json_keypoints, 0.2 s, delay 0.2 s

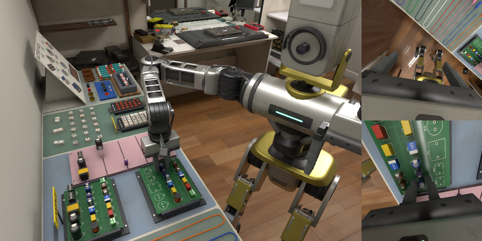R 325 -286 34, -1 0 -100, 91 -42 0, 23. L 361 180 327, 0 0 -100, 0 -100 0, 110. Base. Camera 742 162 639, -62 -54 -57, -66 75 0
{"right": {"points": [325.7, -286.2, 153.5, 305.4, -277.2, 33.6, 344.7, -295.4, 33.4]}, "left": {"points": [361.0, 180.5, 446.6, 361.0, 115.1, 326.8, 360.8, 245.1, 326.4]}, "base": [0.0, 0.0, 0.000]}

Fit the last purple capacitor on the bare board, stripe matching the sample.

{"right": {"points": [325.7, -286.2, 164.6, 305.9, -276.0, 44.7, 344.1, -296.6, 44.5]}, "left": {"points": [360.8, 180.4, 446.9, 360.8, 115.1, 327.1, 360.7, 245.1, 326.7]}, "base": [-0.2, 0.0, 0.000]}
